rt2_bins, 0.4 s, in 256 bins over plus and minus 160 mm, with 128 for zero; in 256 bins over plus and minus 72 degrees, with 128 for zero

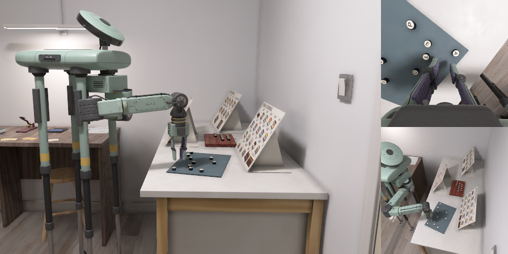R 596 -167 64, 0 1 -100, -80 -60 -1, 24. Base. Camera 1022 -1515 462, -26 95 -19, 96 27 1

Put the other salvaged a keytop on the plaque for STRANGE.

0 121 103 118 128 128 114 203 128 128 128
